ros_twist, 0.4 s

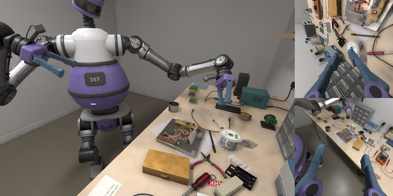R 433 -42 363, 4 85 -52, 99 -10 -8, 100. L 524 599 193, 64 -33 -69, -70 10 -70, 24. Camera 971 146 466, -88 19 -43, 21 98 -1

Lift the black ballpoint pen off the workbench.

right_twist: {linear: {x: 0.000, y: 0.000, z: 0.000}, angular: {x: 0.00, y: 0.00, z: 0.00}}
right_gripper: {position: 0.100}
left_twist: {linear: {x: 0.000, y: 0.000, z: -0.110}, angular: {x: -1.01, y: 0.51, z: 1.09}}
left_gripper: {position: 0.024}
